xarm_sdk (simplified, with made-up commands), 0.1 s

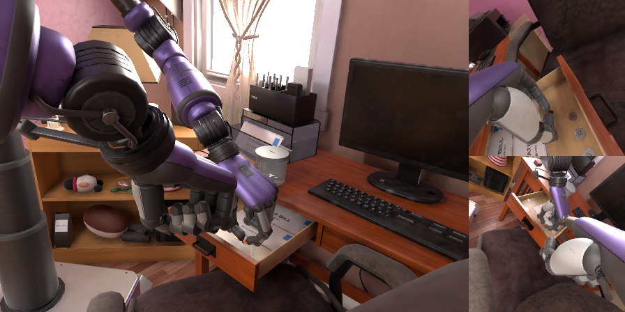R 658 -401 228, 4 -10 -99, 34 94 -8, 0, tips 57 136 165, 47 251 169, 9 70 112, -17 66 103, -39 66 96. L 767 -62 20, 5 -3 -100, -84 54 -6, 0, tips 29 -64 195, 31 -99 198, 12 -77 117, -17 -73 104, -38 -71 95. Camera 792 -865 622, -8 92 -39, 99 11 4
right.set_servo_cartesian([658.3, -401.3, 228.1, -175.5, 4.4, 160.2])
right.set_gripper_position(0)
right.move_thumb(57.0, 136.4, 165.2)
right.move_index(47.1, 251.4, 169.2)
right.move_middle(9.3, 70.1, 112.1)
right.move_ring(-17.3, 65.7, 102.5)
right.move_little(-38.6, 65.7, 95.6)
left.set_servo_cartesian([766.8, -61.9, 20.1, -176.8, 0.2, -122.6])
left.set_gripper_position(0)
left.move_thumb(29.2, -63.9, 195.3)
left.move_index(31.1, -98.9, 197.9)
left.move_middle(11.6, -76.8, 116.8)
left.move_ring(-17.2, -72.6, 104.4)
left.move_little(-37.7, -71.0, 94.6)

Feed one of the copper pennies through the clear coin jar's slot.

right.set_servo_cartesian([658.2, -401.0, 228.1, -175.5, 4.4, 160.2])
right.set_gripper_position(2)
right.move_thumb(57.1, 136.3, 165.3)
right.move_index(47.4, 251.0, 169.2)
right.move_middle(9.3, 70.2, 112.0)
right.move_ring(-17.4, 65.7, 102.3)
right.move_little(-38.3, 65.7, 95.6)
left.set_servo_cartesian([766.0, -61.9, 19.8, -177.0, 0.1, -122.7])
left.move_thumb(29.5, -66.6, 194.5)
left.move_index(31.5, -96.1, 196.6)
left.move_middle(11.5, -76.9, 117.1)
left.move_ring(-17.5, -72.8, 104.0)
left.move_little(-36.8, -70.7, 94.2)
